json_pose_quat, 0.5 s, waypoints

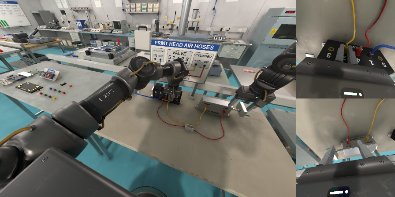R 636 -268 179, 21 0 -98, -2 100 0, 70. L 706 88 55, 20 0 -98, -1 100 0, 12. Base. Camera 124 32 546, 70 29 -66, 38 -92 0
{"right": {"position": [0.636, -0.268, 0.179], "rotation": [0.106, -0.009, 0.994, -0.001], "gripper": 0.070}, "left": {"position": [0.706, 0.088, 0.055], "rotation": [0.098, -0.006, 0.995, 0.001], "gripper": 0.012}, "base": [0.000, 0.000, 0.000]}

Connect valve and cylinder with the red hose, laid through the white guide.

{"right": {"position": [0.639, -0.267, 0.177], "rotation": [0.104, -0.009, 0.995, -0.001]}, "left": {"position": [0.703, 0.089, 0.055], "rotation": [0.099, -0.007, 0.995, 0.002], "gripper": 0.000}, "base": [0.001, 0.000, -0.001]}
